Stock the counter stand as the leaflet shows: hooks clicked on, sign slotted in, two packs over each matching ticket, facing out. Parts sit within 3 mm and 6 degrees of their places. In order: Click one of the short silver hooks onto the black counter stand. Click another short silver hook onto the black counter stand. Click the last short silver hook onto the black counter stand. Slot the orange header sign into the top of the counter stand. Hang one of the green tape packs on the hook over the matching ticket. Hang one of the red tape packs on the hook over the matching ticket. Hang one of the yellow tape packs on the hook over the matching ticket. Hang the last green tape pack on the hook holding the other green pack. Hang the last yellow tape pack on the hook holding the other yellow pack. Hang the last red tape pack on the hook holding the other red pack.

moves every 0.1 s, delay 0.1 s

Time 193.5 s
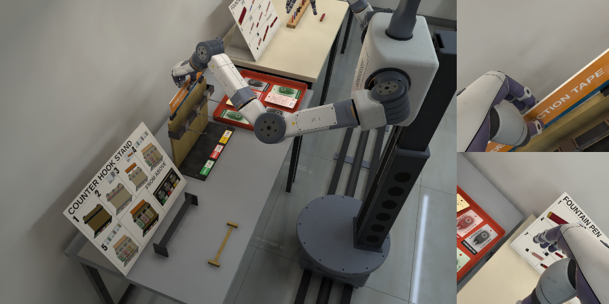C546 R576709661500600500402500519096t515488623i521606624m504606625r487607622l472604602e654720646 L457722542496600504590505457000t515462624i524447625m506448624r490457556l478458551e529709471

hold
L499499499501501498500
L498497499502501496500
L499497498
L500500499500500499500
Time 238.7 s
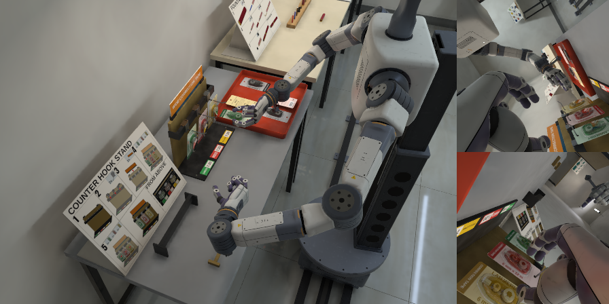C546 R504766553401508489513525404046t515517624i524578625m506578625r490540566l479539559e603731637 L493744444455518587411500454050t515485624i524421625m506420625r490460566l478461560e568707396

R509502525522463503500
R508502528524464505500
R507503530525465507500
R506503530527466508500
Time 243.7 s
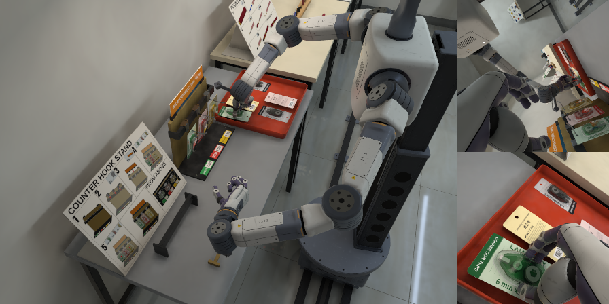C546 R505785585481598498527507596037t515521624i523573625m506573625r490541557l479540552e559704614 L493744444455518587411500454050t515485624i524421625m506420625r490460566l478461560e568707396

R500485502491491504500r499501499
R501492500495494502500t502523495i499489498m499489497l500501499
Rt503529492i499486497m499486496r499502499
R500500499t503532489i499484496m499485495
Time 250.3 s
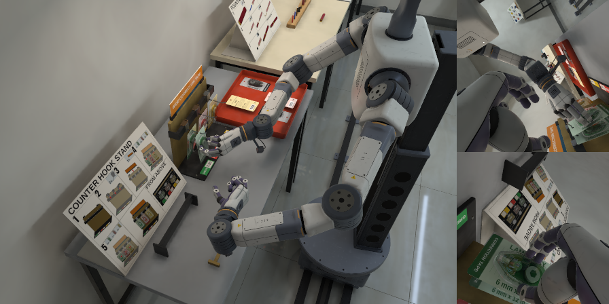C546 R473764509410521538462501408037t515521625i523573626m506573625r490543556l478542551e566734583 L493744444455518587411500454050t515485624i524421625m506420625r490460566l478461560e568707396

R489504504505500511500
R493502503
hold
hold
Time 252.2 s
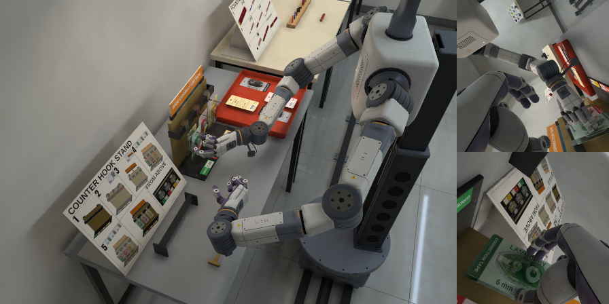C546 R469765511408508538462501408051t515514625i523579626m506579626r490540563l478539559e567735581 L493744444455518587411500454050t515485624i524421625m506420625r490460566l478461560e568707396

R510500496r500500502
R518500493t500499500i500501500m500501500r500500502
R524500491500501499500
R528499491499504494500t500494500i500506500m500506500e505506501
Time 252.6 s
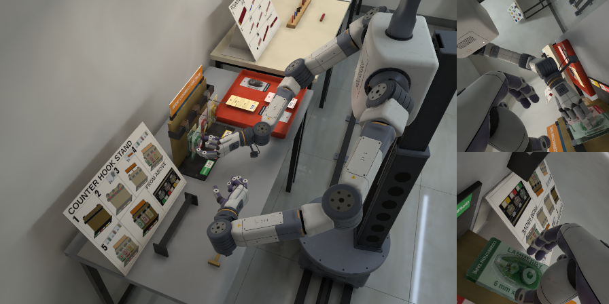C546 R474765509408508538462501408051t515514625i523580626m506580626r490540565l478540559e569737582 L493744444455518587411500454050t515485624i524421625m506420625r490460566l478461560e568707396

R528497495497508486500
R528495505495512478500
R530495518493516470500
R533495533491518467500
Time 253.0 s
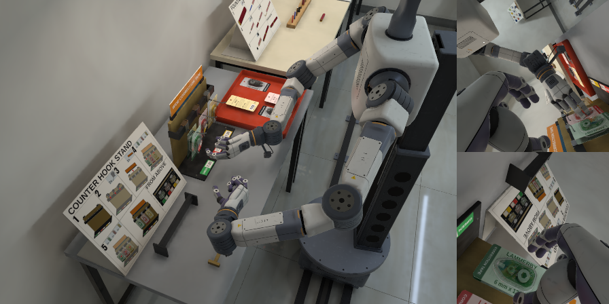C546 R485764509416528547452506412062t515508625i523585626m506585626r490540566l478540559e570739583 L493744444455518587411500454050t515485624i524421625m506420625r490460566l478461560e568707396

R535496546489517467500e507502525
R535498557488515471500e512503538
R533500565487513474500e518503547
R529502569487511478500e524503551
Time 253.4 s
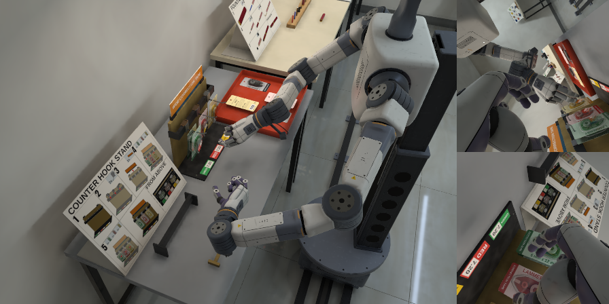C546 R498764524443561555441516421062t515508625i523585626m506585626r490540566l478540559e573740591 L493744444455518587411500454050t515485624i524421625m506420625r490460566l478461560e568707396

R525503572487510480500e528499555
R522505572487507483500
R519507574487505484500
R516510574486503486500
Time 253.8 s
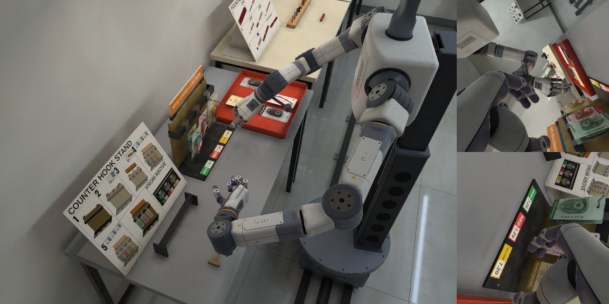C546 R509766551468582548437519425062t515508625i523585626m506585626r490540566l478540559e583740612 L493744444455518587411500454050t515485624i524421625m506420625r490460566l478461560e568707396

R512511576485502486500
R509514574484499487500
R506516572483496487500
R504518563482492488500
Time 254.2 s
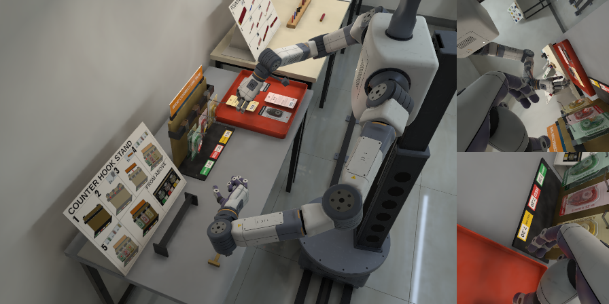C546 R515771578485594531439516423062t515508625i523585626m506585626r490540566l478540559e599734633 L493744444455518587411500454050t515485624i524421625m506420625r490460566l478461560e568707396

R501518553481490490500
R499516539483489492500
R499512523487490495500
R499507510492493497500
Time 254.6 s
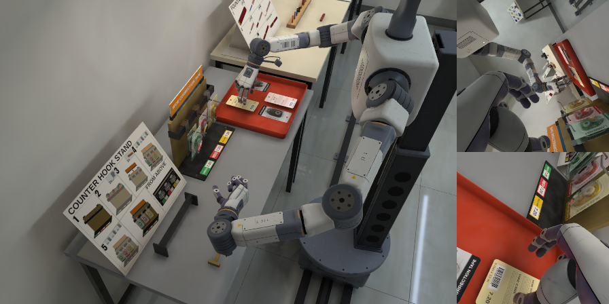C546 R516778600498600505452503413062t515508625i523585626m506585626r490540566l478540559e605728640 L493744444455518587411500454050t515485624i524421625m506420625r490460566l478461560e568707396

hold
hold
hold
hold
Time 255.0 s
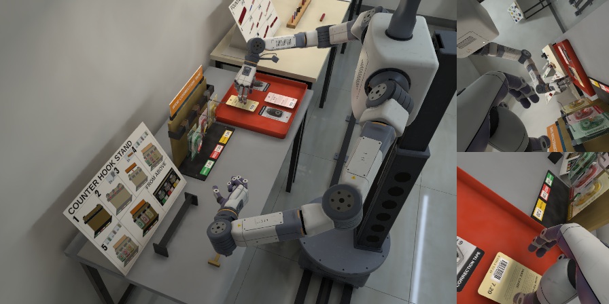C546 R516780601499600500455499410062t515508625i523585626m506585626r490540566l478540559e604728640 L493744444455518587411500454050t515485624i524421625m506420625r490460566l478461560e568707396

R500501500
R501501500
hold
hold
hold
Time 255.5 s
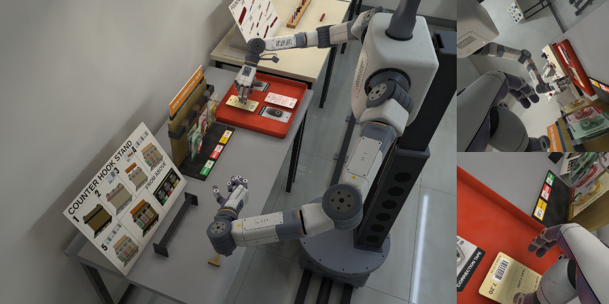C546 R517780601499600500455500410062t515508625i523585626m506585626r490540566l478540559e604728640 L493744444455518587411500454050t515485624i524421625m506420625r490460566l478461560e568707396

R500508500500499499500
R500516500500498499500
R501524500500497499500
R502526502
R503524505501498500500
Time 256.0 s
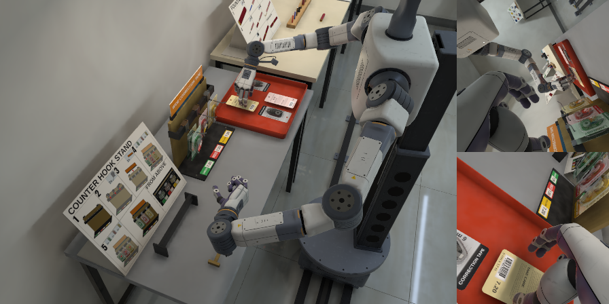C546 R517786601500600500458500409062t515508625i523585626m506585626r490540566l478540559e603731637 L493744444455518587411500454050t515485624i524421625m506420625r490460566l478461560e568707396

R503518507501499500500t500506500i500496500m500494500
R503511507501499499500t500512500i500490500m500488500
R503506506501500499500i500490500
R502502504t500504500i500495500m500494500
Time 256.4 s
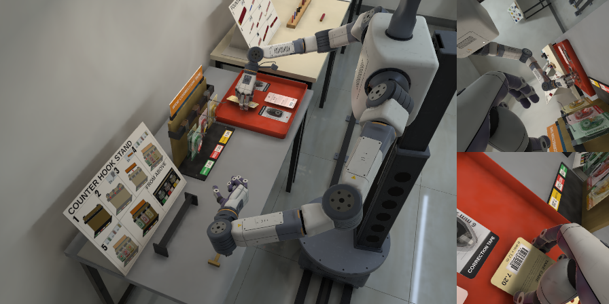C546 R518793604501600501459501409048t515515625i523579626m506578626r490540566l478540559e604732637 L493744444455518587411500454050t515485624i524421625m506420625r490460566l478461560e568707396

R502500504501500500500t500503500i500495500m500497500
R502500503501500500500t501513497i500492498m500494498r500500499l501500499
R502500503t502528492i499484496m500486495r500500497l501500498
R501501503501500499500t503532490i498483496m500484495
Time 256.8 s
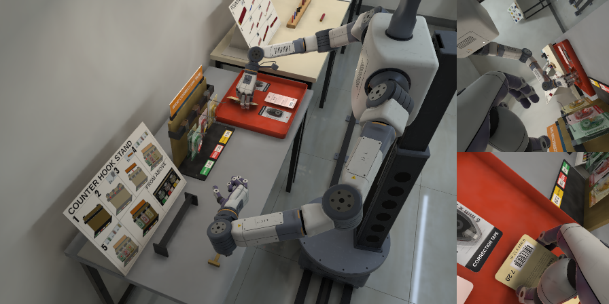C546 R519793605501600502459502409037t515520625i524573626m506572625r490540566l478540559e604731637 L493744444455518587411500454050t515485624i524421625m506420625r490460566l478461560e568707396

R501501503t501517495i499491498m500490497r500500497l501500497
R501503503501500499500t501507499i499494499m500492498r500500497
R501503504501500499500i499493499m499490497r500500497l500500498
R501501503502500498500t502512496i499489497m499486495r500500497l500500498
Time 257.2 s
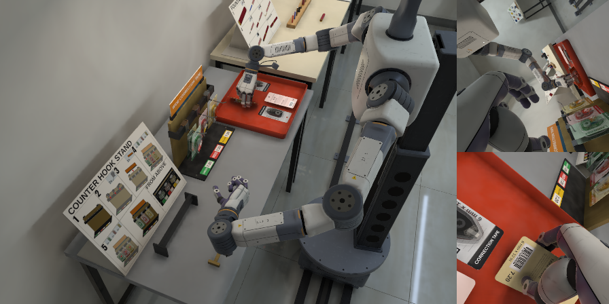C546 R519792606502600504459504409022t515531622i523568624m506569625r490540561l479540556e604731638 L493744444455518587411500454050t515485624i524421625m506420625r490460566l478461560e568707396

R501499502504500498500t502512497i499490498m499488496r500501497l500500498
R500498501505500498500t503514496i499489497m500487496l500501498
R500496500506500497500t503518495m500487496l500501498
R499495499507500496500t505530488i498484495m499481492r499502499
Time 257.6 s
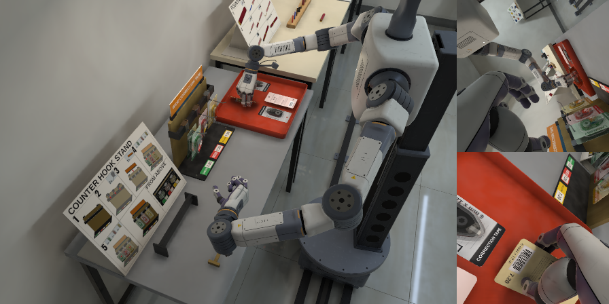C546 R519792607504600508459509409020t514530623i523565624m506566624r491540558l479540553e604730638 L493744444455518587411500454050t515485624i524421625m506420625r490460566l478461560e568707396

R499495498509500496500t505531486i498484494m499481491l500501499
R499496498510500495500t506531487i498481494m499478490l500501499
R499496497511500495500i498481493r500502500
R499496497508500496500m499477489r500502500
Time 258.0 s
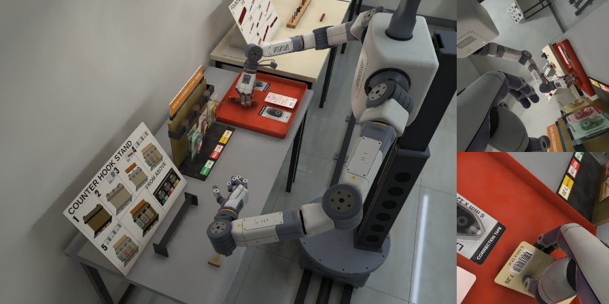C546 R519790607510597521460523411016t514533623i524563624m506565625r490541556l478541552e599728638 L493744444455518587411500454050t515485624i524421625m506420625r490460566l478461560e568707396

R499497498505500498500t506531486
R500492500
R500487500t506532485i496484494
R500481501
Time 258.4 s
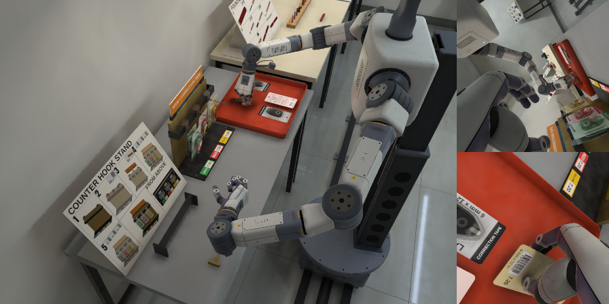C546 R519788607512595527461530413015t514533623i525560624m511564625r490543555l478542551e598727638 L493744444455518587411500454050t515485624i524421625m506420625r490460566l478461560e568707396

R500478500
R500479500t509534484i498485495m494477489
R500482500
R500489500t506535483i498485495m495481491
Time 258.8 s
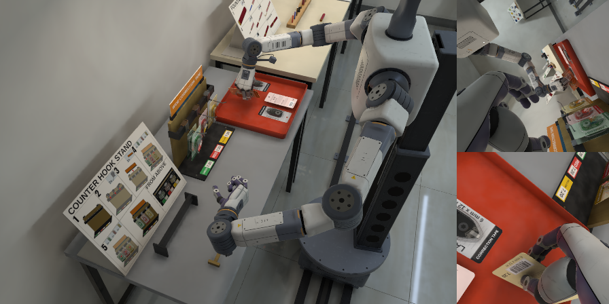C546 R519781607512596527461530413011t516533623i523558624m510559623r490543556l478542551e597725639 L493744444455518587411500454050t515485624i524421625m506420625r490460566l478461560e568707396

hold
Rt503537481
hold
hold
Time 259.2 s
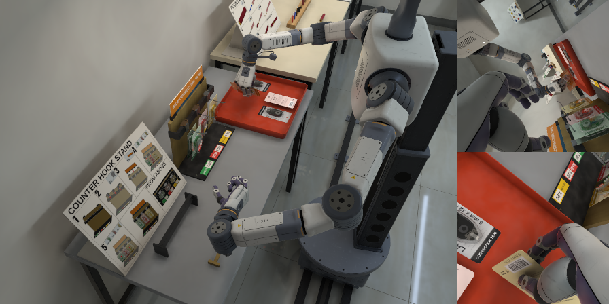C546 R519778607512596527461530413011t518532624i523558624m510557623r490543556l478542551e597724640 L493744444455518587411500454050t515485624i524421625m506420625r490460566l478461560e568707396

R500495499498497502500t502531487i498489496m495486494 L503500507502499496500
R502488497496494504500t501527490i499492497m496488495 L508500516503498491500
R505479492491488508500t501524491i499493497m497490495 L517499531505497484500
R509473485488483511500t500521492i500493497m500493496 L524498545506496480500
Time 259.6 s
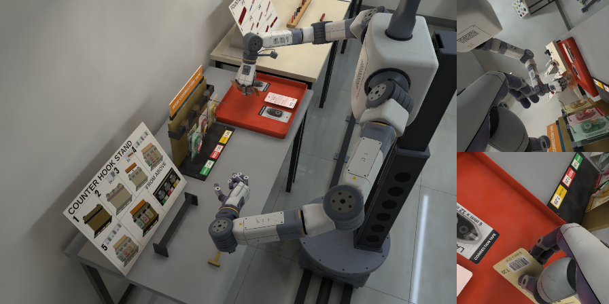C546 R520774605506597522467523409011t518532624i523559625m506557624r490543556l478542551e599723641 L496744449454519587413511452050t515485624i524421625m506420625r490460566l478461560e570707394

R512471476485480513500t499519493i500494498m499493497 L530499558506496479500
R514473468484479514500t499518494m499493497 L533499563506496482500
R516477461483478514500t499517494i499494498m499493497 L534500566506497484500
R517481456483477515500t499516494i499494498m500493497 L533500567505497485500e505503499
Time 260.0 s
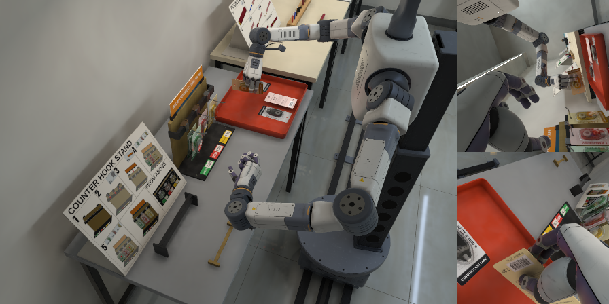C546 R523764595487599504488502401012t518532624i524560625m506558624r490543556l478542551e604723643 L506744470455524586420533450050t515485624i524421625m506420625r490460566l478461560e575707392

R519486453484478514500m500494497 L532500567505498485500
R518489453484478514500t499515495 L532500567505498486500
R518492454483478514500 L532500569505497486500
R516494458483478514500t499515495i500495498 L531500569504497486500
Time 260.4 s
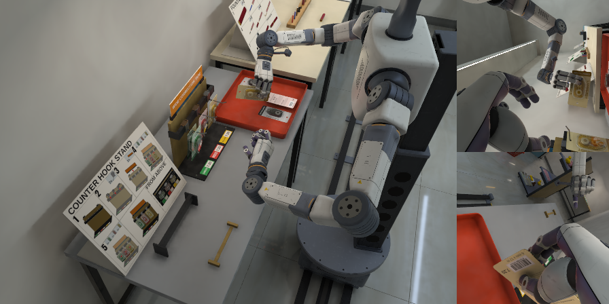C546 R530759576471593477519482404012t517532624i523560625m506559624r490543556l478542551e609728642 L518744495457527586430551450050t515485624i524421625m506420625r490460566l478461560e576710393

R514497464483478515500 L530501570505497485500
R510499471484478514500t498515495i500495499 L527502568505497484500
R507501480486481512500 L523504567506497482500
R504501488489485510500 L518505563506496481500
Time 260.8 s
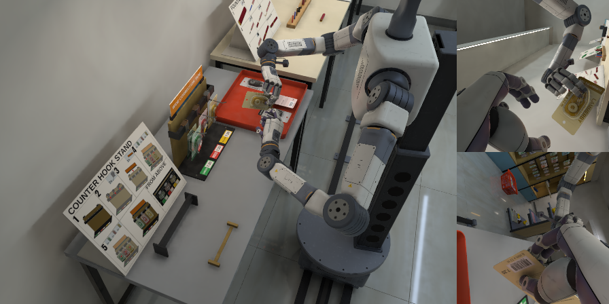C546 R535757561466576446553468422012t516532624i524560625m506559624r490543556l478542551e609736635 L530745525460530587447570451050t515485624i524421625m506420625r490460566l478461560e573726403

R502501495493490506500 L512505550505497483500
R501501498496494503500 L507504535504497487500
R500500500499498501500 L502502518502498493500
L500501507
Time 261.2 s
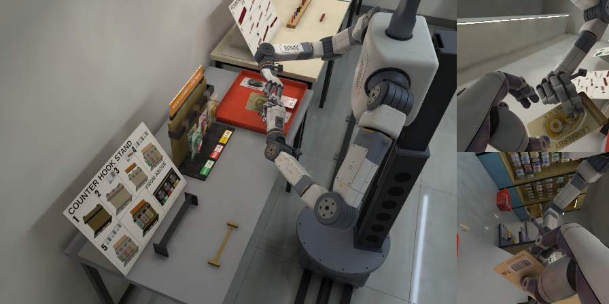C546 R536757559467570437562466429012t516532624i524560625m506559624r490543556l478542551e608738632 L534747540463533587463581454050t515485624i524421625m506420625r490460566l478461560e573736413

hold
hold
R500500500 L497503505502500500500
L494507511503499500500
L492511516505498499500
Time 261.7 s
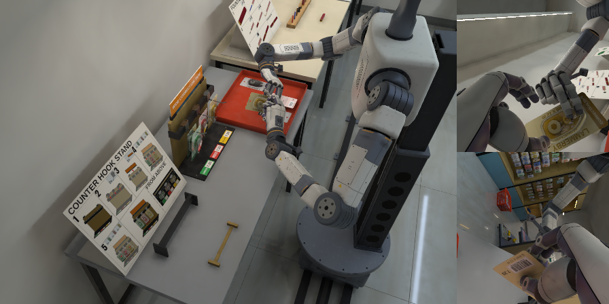C546 R536757559467571437562466429012t515532624i524560625m506559624r490543556l478542551e608738632 L533747540463532587463581454050t515485624i524421625m506420625r490460566l478461560e572737414

L491512518505497499500
L491510518
L492506516
L493504515
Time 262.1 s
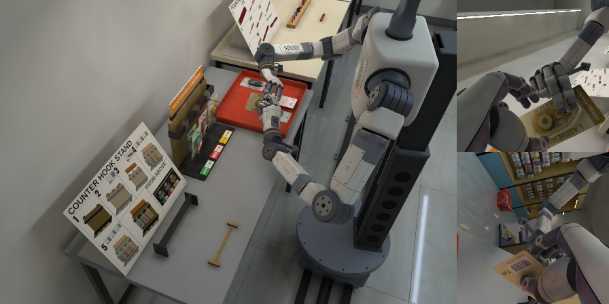C546 R536757559467571438562466429012t515532624i524560625m506559624r490543556l478542551e608738632 L529751548460527588465584458050t515485624i524421625m506420625r490460566l478461560e572744424

L494504513500500500500
L496503510
L498502506
hold
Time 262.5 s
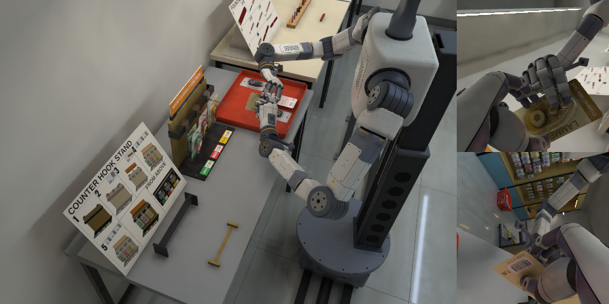C546 R536757559467571438562466429012t516532624i524560625m506559624r490543556l478542551e608738632 L527753552460527588465584458050t515485624i524421625m506420625r490460566l478461560e571746428

hold
hold
Lt500493500i500505500m500504500
hold
Lm500504500
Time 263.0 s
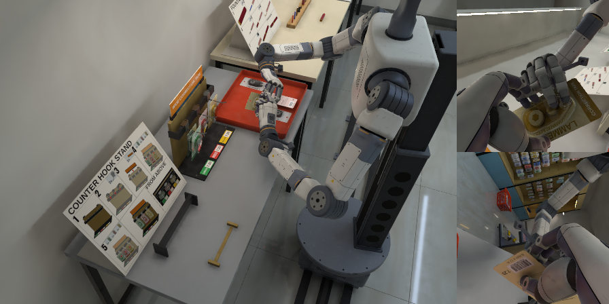C546 R536757559467571438562466429012t516532624i524560625m506559624r490543556l478542551e608738632 L527753553460527588465584458045t515482624i524423625m506422625r490460566l478461560e571746428

Lt500496500i499499500m500504500
Lt500501500m500504500
Lt500497499i499502500m500501500
Lt501490498i500505500m500503499r500500498l501500498
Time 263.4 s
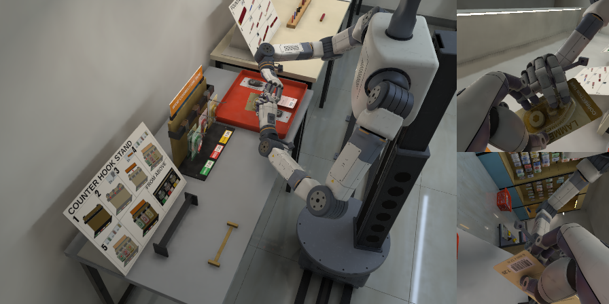C546 R536757559467571438562466429012t516532624i524560625m506559624r490543556l478542551e608738632 L527753553460527588465584458041t515480625i523423625m506425625r490460566l478461560e571746428

Lt501483496i500508499m500506498r500500497
Lt501483496i500508499m500508498l501499497
Li499509499r500500497l501500497
Lm500509498r500500497
Ll500500498
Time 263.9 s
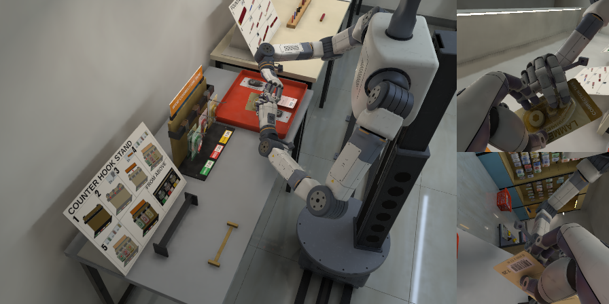C546 R536757559467571438562466429012t516532624i524560625m506559624r490543556l478542551e608738632 L527753553460527588465584458038t515478624i524425625m506425625r490460562l479461556e571746428

L500499500t502484497r500500497l500500498
hold
Lm500508498r500499497l500499498
hold
hold
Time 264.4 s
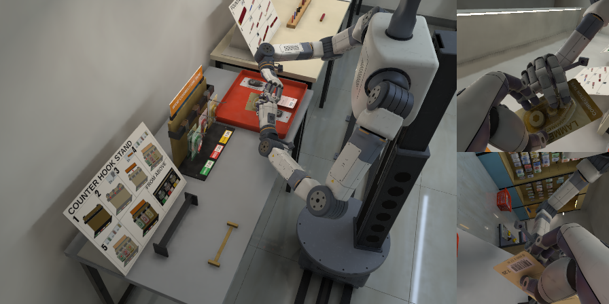C546 R536757559467571437562466429012t516532624i524560625m506559624r490543556l478542551e608738632 L527752553460527588465584458038t515478624i524425625m506425625r490459559l479460553e571746428

Rt500507498i499497499m500497499 Lt502474492i499513497m499512496r500499499l500499499
Rt501500500i500499500m500499500 Lt504465488i498518496m499517495r500499499
Rt500498500i500502500m500502500 Lt504465487m499517494l500499499
Rt500496500i500505500m500504500 Lt504464487i498519495m500518494r500499499l500499499
Rt499492500i500511500m500510500r500499502l500499501 Lt504465488i499518496m500517495r500499499
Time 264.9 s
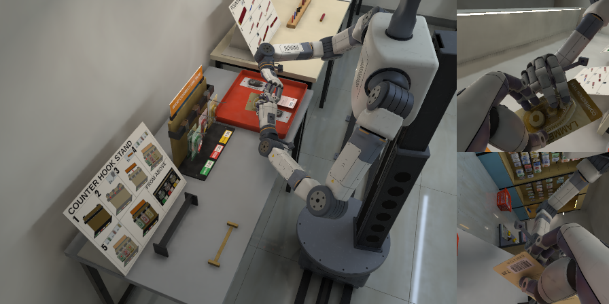C546 R536757559467571437562466429016t516530624i524561625m506560624r490543556l478542551e608738632 L527752553460527588465584458037t515477624i523426625m506426625r490458557l478458552e571746428

Rt499491500i500510500m500510501r500500504l500500503 Lt503468489i499517496m500516495
Rt500495500r500499504l500499503 Lt503470490i499515496m499514495
Rr500498506l501497504 Lt503474492i498513497m499513496
Rr500498505l501498505 Lt503476494i498512498m500511497
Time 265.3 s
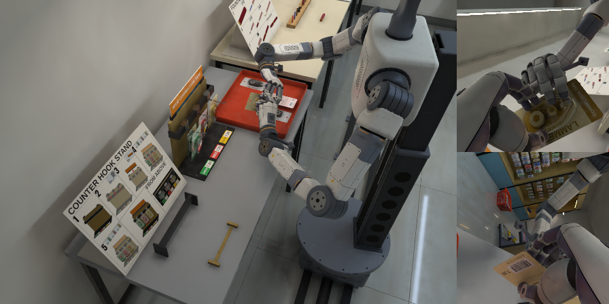C546 R536757559467571438562466429034t515522624i524571625m506571625r490542560l478541554e608738632 L527752553460527588465584458037t515478624i524426625m506426625r490457556l478458551e571746428

Rr500499504 Lt502478494i499511498
Lm500510497
Rr500500502l500500502 Lt502479495
Lt502477494m499511497
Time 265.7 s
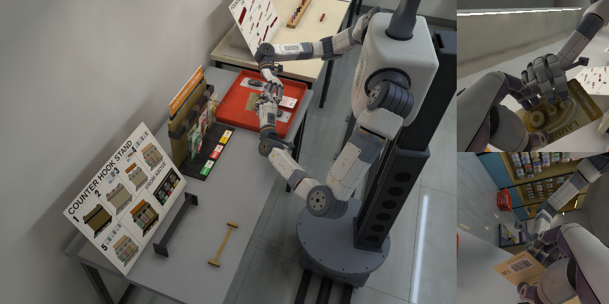C546 R536757559467571438562466429034t515522624i524571625m506571625r490541565l478539559e608738632 L527752553460527588465584458038t515478624i524426625m506426625r490457556l478458551e571746428

Lt502475493i498513497m500512496
R501499500
R501497501e500496504 Lt502474492
R503494504 Lt502472492i499514497m499513496
R504489508
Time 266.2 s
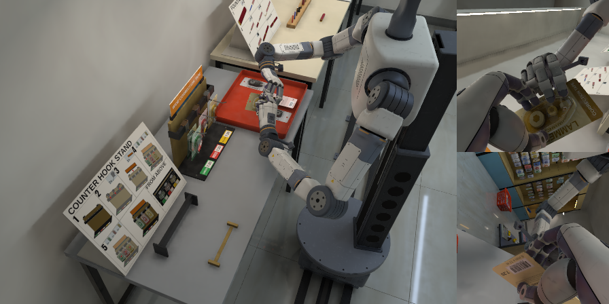C546 R536756560467571438562467429034t515522624i524571625m506571625r490541566l478539560e609737634 L527752553460527588465584458037t515478624i523426625m506426625r490457556l478458551e571746428

R507484511 Lt503471491
R509479514501502501500 Lt503472491
R511480515503507501500t500487500i499513500m500513500
R512484516506515502500t500485500i499514500m500515500
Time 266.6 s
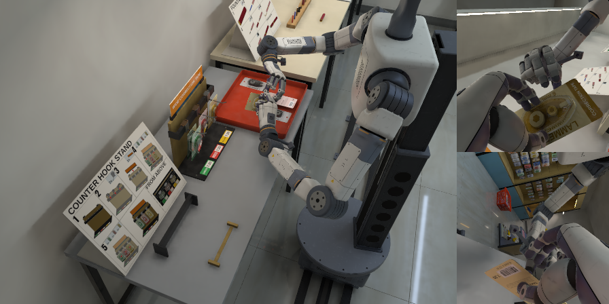C546 R539750564465571439561468428034t515522624i524572625m506571625r490541566l478539560e611735637 L527752553460527588465584458037t515478624i524426625m506426625r490457556l478458551e571746428

R513496518509525503500 L500501500499498501500t503473492
R515510521512534503500i500505500 L500502499498495503500
R517525527512539501500 L500503498494489506500
R519535534509541499500 L498504496491483510500
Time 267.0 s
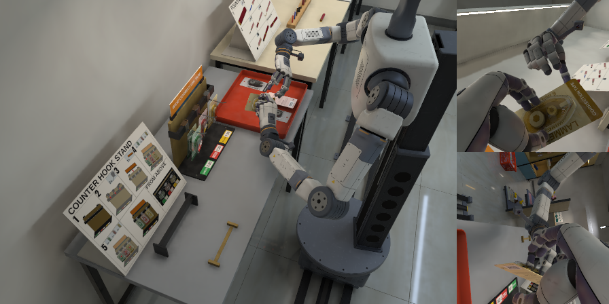C546 R543750573446576465532480407063t515508624i523585625m506586625r490541566l478539560e627727646 L527753552456528585465582455037t515478624i524426625m506426625r490457556l478458551e572746428

R522541541506539495500e550451518 L495504494486480513500t502474492i499513497m500512496
R525543546503536489500 L491504492482479514500
R526541548499531482500 L486502493479481514500
R525537548496525474500 L481501494476484514500
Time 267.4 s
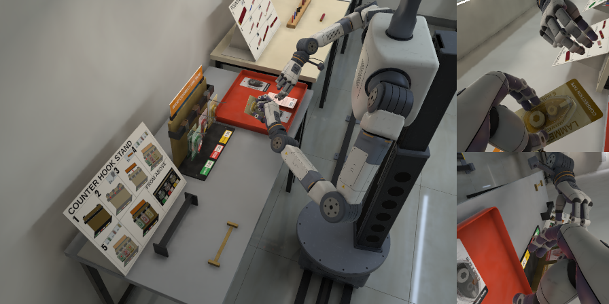C546 R551766590445583499481487403063t515507624i524586625m506586625r490541566l478539560e647709653 L524755549432533565467565432037t515478624i524426625m506426625r490457556l478458551e581750427

R521531543495518468500 L475501497474488514500
R515525534495511466500 L470502499472493514500
R509517521495505469500 L466503502472499514500e438464501
R503510510497501478500 L465505504473503513500e435455504
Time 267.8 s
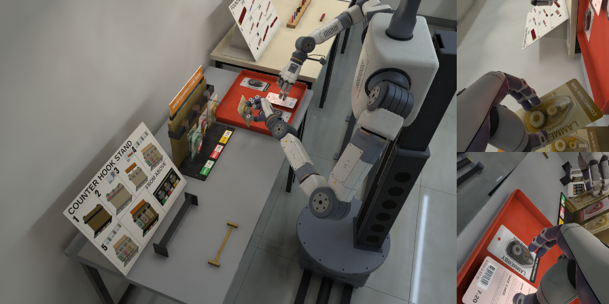C546 R561778606487599501456496410063t515507624i524586625m506586625r490541566l478539560e646704655 L512755547416537540468526409037t515478624i524426625m506426625r490457556l478458551e566743427

R501505504498500486500 L469505506477505511500t502475493e443456508
L476504505483505508500e456462508
L486502503490504504500e474475506
L494500502e487487503
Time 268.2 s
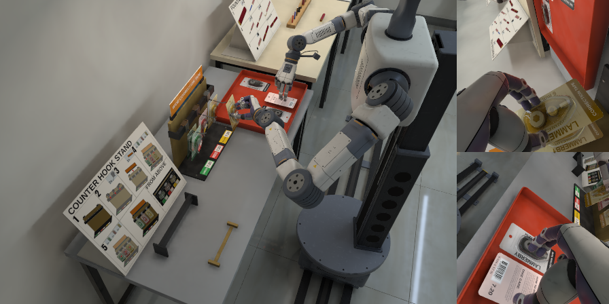C546 R561780607500600499455499410063t515507624i524586625m506586625r490541566l478539560e644709654 L502757549414536536461499408037t515478624i524426625m506426625r490457556l478458551e549729430

Le496495501
hold
hold
L499502500
